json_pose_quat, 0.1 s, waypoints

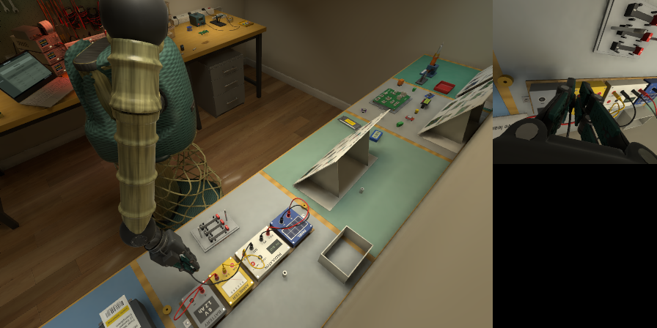R 319 -658 107, 41 1 -91, 74 58 34, 11. Base. Camera 548 -954 893, -8 68 -73, 100 8 -3
{"arm": {"position": [0.319, -0.658, 0.107], "rotation": [0.182, 0.449, 0.869, 0.101], "gripper": 0.011}, "base": [0.000, 0.000, 0.000]}

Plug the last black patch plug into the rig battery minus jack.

{"arm": {"position": [0.301, -0.694, 0.100], "rotation": [0.192, 0.402, 0.895, -0.008], "gripper": 0.000}}
